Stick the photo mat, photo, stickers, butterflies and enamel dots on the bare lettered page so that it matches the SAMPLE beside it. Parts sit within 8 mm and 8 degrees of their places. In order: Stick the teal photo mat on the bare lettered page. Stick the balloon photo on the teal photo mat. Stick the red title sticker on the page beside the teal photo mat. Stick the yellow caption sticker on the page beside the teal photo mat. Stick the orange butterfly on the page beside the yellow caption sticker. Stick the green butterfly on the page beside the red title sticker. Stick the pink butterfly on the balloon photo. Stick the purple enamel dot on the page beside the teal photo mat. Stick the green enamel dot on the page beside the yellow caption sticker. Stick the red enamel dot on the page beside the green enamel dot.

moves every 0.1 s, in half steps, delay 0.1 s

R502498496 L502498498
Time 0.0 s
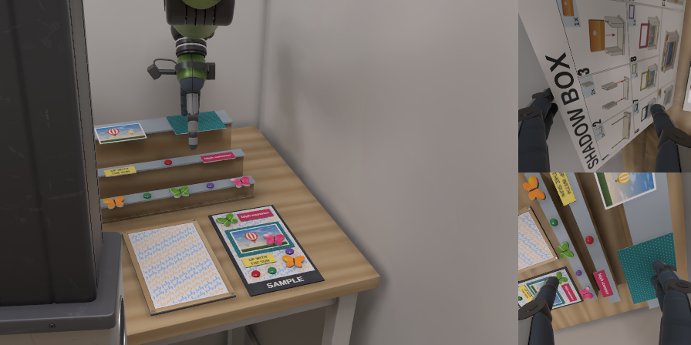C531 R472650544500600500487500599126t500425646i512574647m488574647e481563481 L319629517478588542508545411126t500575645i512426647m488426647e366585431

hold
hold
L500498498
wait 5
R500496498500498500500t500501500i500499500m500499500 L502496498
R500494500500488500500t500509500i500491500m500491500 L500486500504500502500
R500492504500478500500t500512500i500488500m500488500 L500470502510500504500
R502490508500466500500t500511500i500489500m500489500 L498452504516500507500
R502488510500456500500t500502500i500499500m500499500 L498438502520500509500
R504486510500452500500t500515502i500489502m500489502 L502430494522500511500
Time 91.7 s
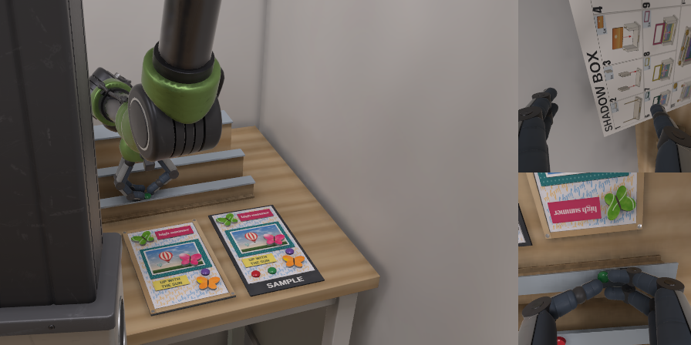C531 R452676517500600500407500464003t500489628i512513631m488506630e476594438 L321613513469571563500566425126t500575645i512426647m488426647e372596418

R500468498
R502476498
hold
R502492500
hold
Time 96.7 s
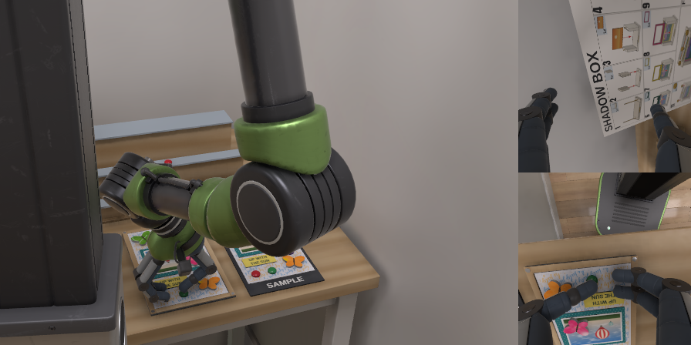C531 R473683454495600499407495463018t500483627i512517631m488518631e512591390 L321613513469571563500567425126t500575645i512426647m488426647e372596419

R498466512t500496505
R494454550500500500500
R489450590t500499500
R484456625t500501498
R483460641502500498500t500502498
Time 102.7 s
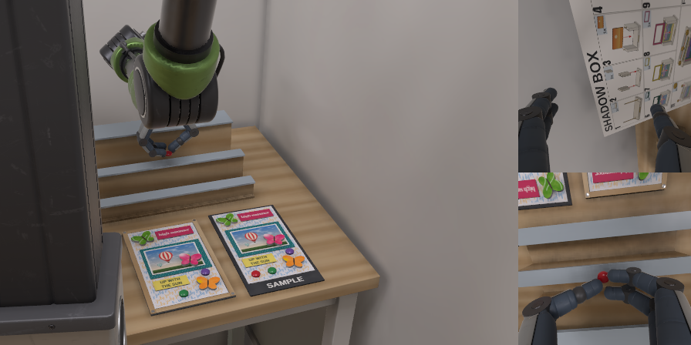C531 R460663537500600501407500463003t500489629i512512631m488506629e475589451 L321613513469571563500567425126t500575645i512426647m488426647e372596418

hold
R503500474
R506500448502500502500
R509504408504500502500
R512508378506500502500
R515516355506500502500
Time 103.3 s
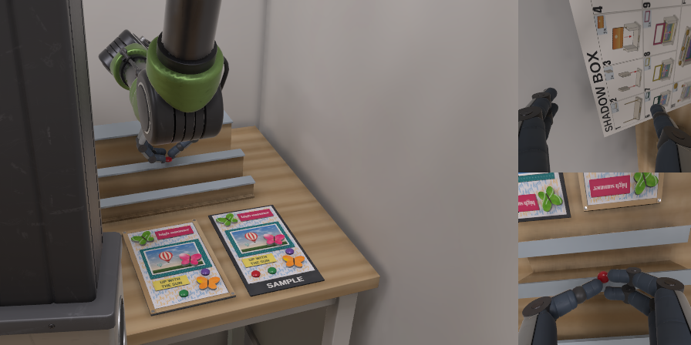C531 R461663529499600502407500463003t500489629i512512631m488506629e477592445 L321613513469571563500566425126t500575645i512426647m488426647e372596418

R517522347506500502500
R517528347506500504500
R517532347506500504500
R517534347506500504500
R515534347506500504500
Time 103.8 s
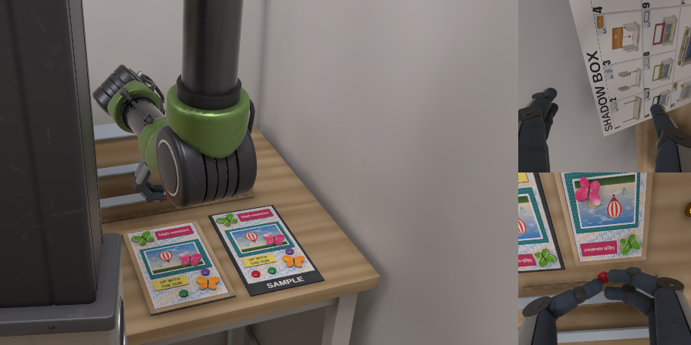C531 R464668501498600506407500463003t500489629i512512631m488506629e488598418 L321613513469571563500567425126t500575645i512426647m488426647e372596418

R517534347506500504500
R517534347506500504500
R517536345506500504500
R515536349506500502500
R516540363504500502500
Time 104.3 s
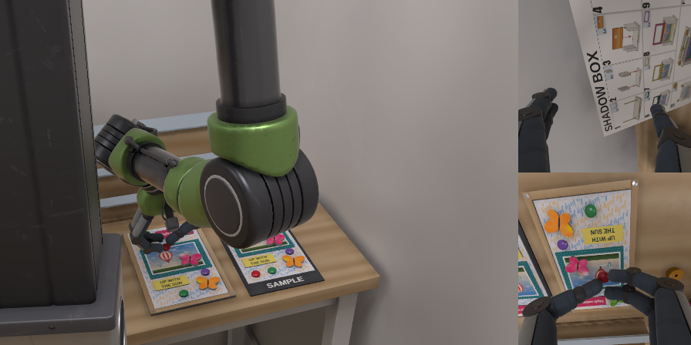C531 R467675472496599511407500463003t500489629i512512631m488506629e504595397 L321613513469571563500567425126t500575645i512426647m488426647e372596418

R512544388504500502500
R510546424
R507542458
R503530482
hold
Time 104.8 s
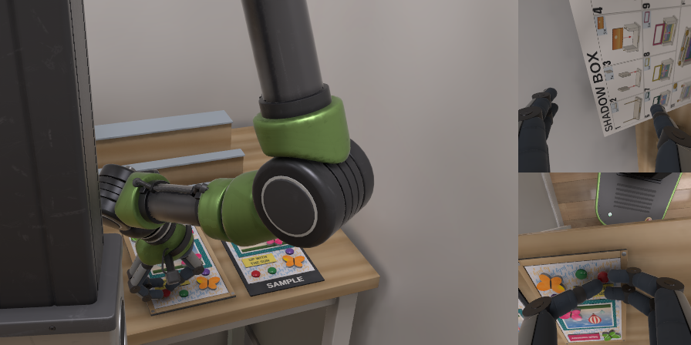C531 R469683454495599513407500464003t500489629i512512631m488506629e518591394 L321613513469571563500566425126t500575645i512426647m488426647e372596419

hold
hold
hold
Rt500502499i500498499
R500498498t500500499i500499500
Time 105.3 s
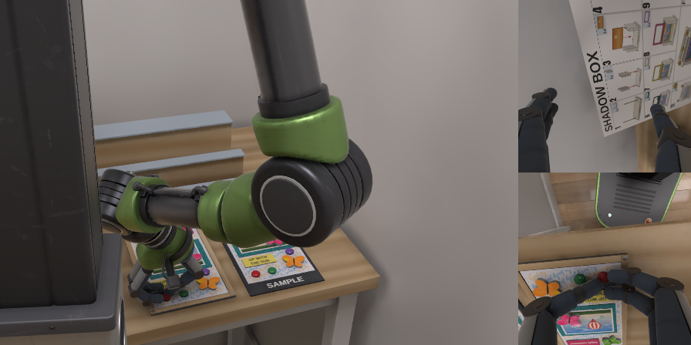C531 R469684454495599513407500464003t500489629i512512631m488506629e518591395 L321613513469571563500566425126t500575645i512426647m488426647e372596419

R500488498t500498500i500502500m500502500
R498478498t500497500i500503500m500503500
R494478494492500500500t500495500i500506500m500507500
R488486488484498501500t500494500i500504500m500509501
R483494485476498501500m500508501
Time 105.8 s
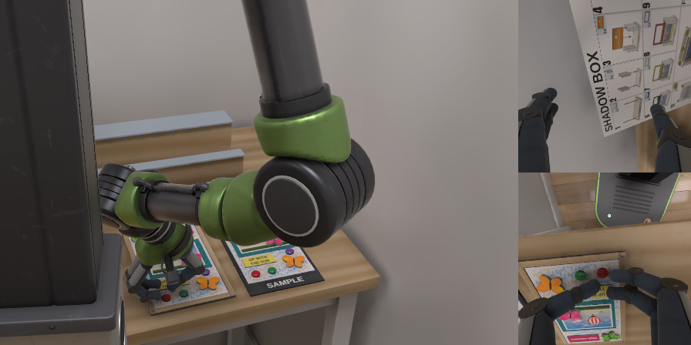C531 R469682454495599511407500464011t500485629i512516631m488510629e518591394 L321613513469571563500567425126t500575645i512426647m488426647e372596419

R481500483474498501500t500497501
R487506484m500503501
R492512490
R498516494
R500518498
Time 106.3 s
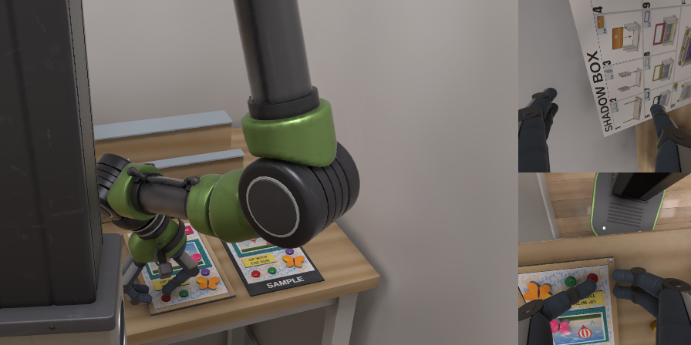C531 R466683451495600499407495463019t500481630i512517631m488517630e514592395 L321613513469571563500566425126t500575645i512426647m488426647e372596419

hold
hold
hold
R498510496t500498503
hold
Rt500497504
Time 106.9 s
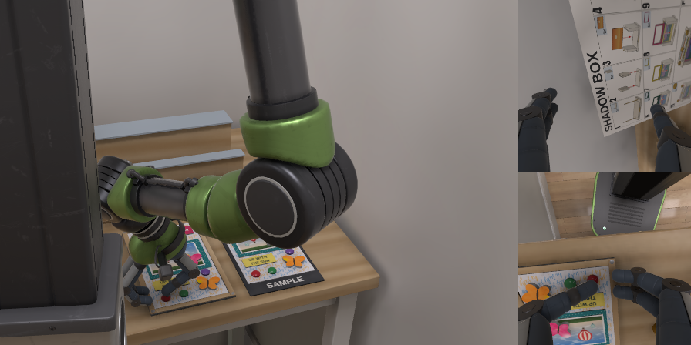C531 R466683451495600499407495463017t500483627i512517631m488517631e514592396 L321613513469571563500567425126t500575645i512426647m488426647e372596418

hold
R500510496498500500500t500496505
Rt500495505
R502504498t500493506
R504494498
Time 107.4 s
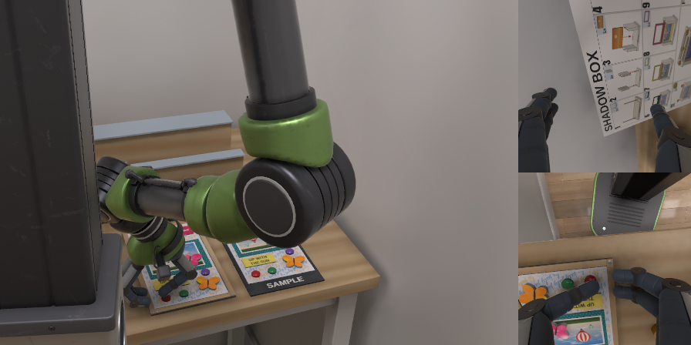C531 R465684451495600499407495463015t500485627i512517631m488517631e513592396 L321613513469571563500567425126t500575645i512426647m488426647e372596419

R504484498t500492506
R506476498t500492505
R506472498t500493503
Rt500498500
Rt500503497
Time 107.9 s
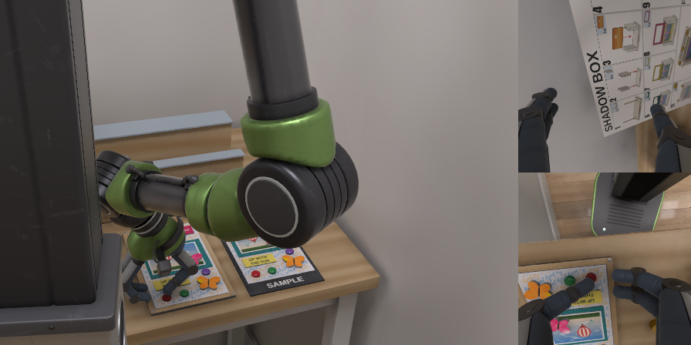C531 R466681451495600498407495463023t500477633i512517631m488517631e514592395 L321613513469571563500566425126t500575645i512426647m488426647e372596419

R500494498t500504497
Rt500504497
hold
Rt500501499
hold
Rt500499500i500502500m500502500
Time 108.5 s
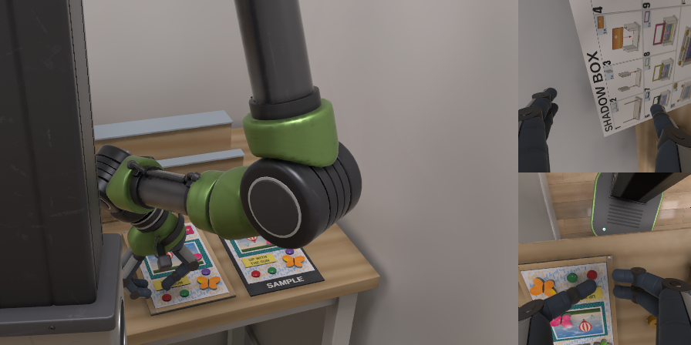C531 R466679451495600498407495463019t500481629i512517631m488517631e515592395 L321613513469571563500566425126t500575645i512426647m488426647e372596419

R502486498502500498500t500490500i500510500m500510500
R504468500504500494500t500482505i500518505m500518505
R520444507504500492500t500476516i500525516m500525516
R543424515504500492500t500474515i500528515m500528515
R565414522t500476510i500526510m500526510
R579410527t500473503i500526503m500526503
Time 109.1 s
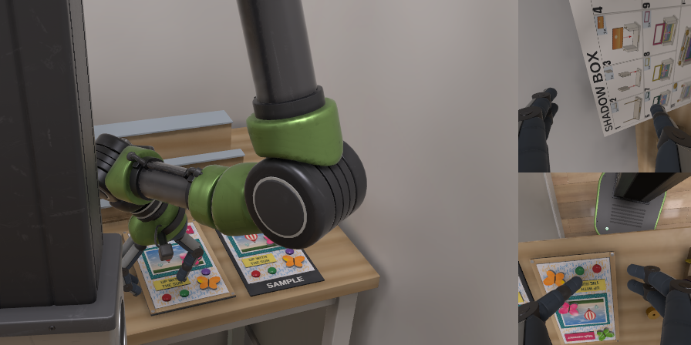C531 R468673452498600500407498463069t500457643i512543644m488543644e516591393 L321613513469571563500567425126t500575645i512426647m488426647e372596419

R575422526t500479501i500519501m500519501
R563436522i500514500m500514500
R542458513t500491499i500508499m500508499
hold
R510490502
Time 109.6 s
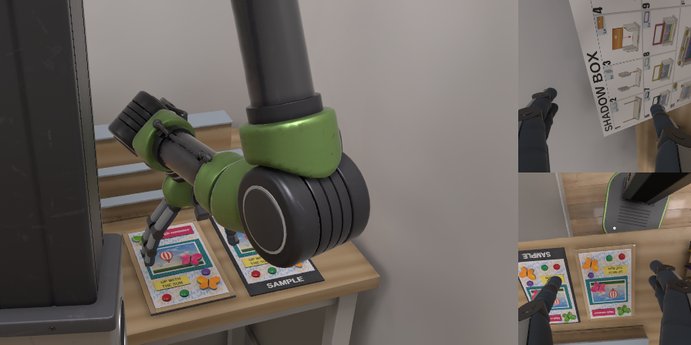C531 R481658457499600500407499463126t500428646i512572647m488572647e514588381 L321613513469571563500567425126t500575645i512426647m488426647e372596419

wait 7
R500500498
hold
hold
hold
hold
R500500500
hold
hold
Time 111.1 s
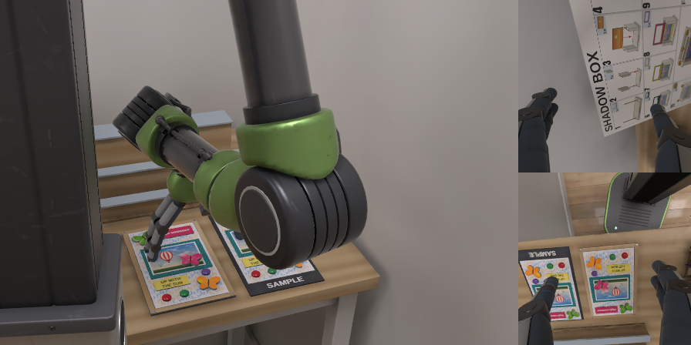C531 R482657457500600500407500463126t500424645i512574647m488574647e513587380 L321613513469571563500566425126t500575645i512426647m488426647e372596419

hold
hold
hold
hold
hold
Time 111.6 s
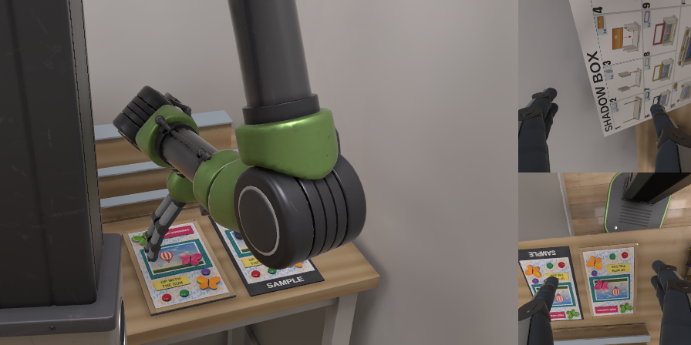C531 R482657457500600500407500463126t500424645i512574647m488574647e513587380 L321613513469571563500566425126t500575645i512426647m488426647e372596419

hold
hold
hold
hold
hold
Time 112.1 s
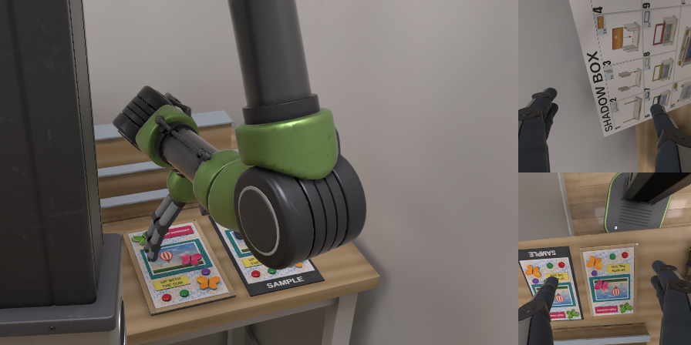C531 R482657457500600500407500463126t500424645i512574647m488574647e513587380 L321613513469571563500566425126t500575645i512426647m488426647e372596419

done
